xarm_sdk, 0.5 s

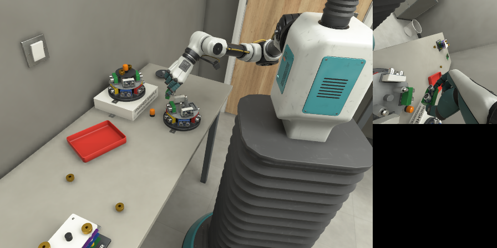R 401 -254 165, 49 -9 -86, 19 98 1, 28, tips 15 17 124, 15 75 125, 6 45 63, -10 42 56, -22 42 51. Base. Camera 308 662 737, 1 -78 -63, -99 -8 7
arm.set_servo_cartesian([401.3, -253.6, 164.7, 179.5, 30.1, 169.1])
arm.set_gripper_position(249)
arm.move_thumb(14.7, 16.8, 124.4)
arm.move_index(14.6, 74.9, 125.2)
arm.move_middle(6.3, 45.1, 63.0)
arm.move_ring(-10.1, 42.1, 56.3)
arm.move_little(-21.8, 41.6, 51.3)
base.move(0.0, 0.0, 0.0)

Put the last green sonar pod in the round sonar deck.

arm.set_servo_cartesian([400.9, -253.3, 165.1, 179.6, 30.1, 169.1])
arm.set_gripper_position(116)
arm.move_thumb(15.0, 28.7, 122.2)
arm.move_index(15.9, 63.2, 123.4)
arm.move_middle(6.3, 44.3, 62.7)
arm.move_ring(-10.5, 41.7, 56.8)
arm.move_little(-21.2, 40.7, 51.9)
base.move(-24.5, -59.0, -1.8)
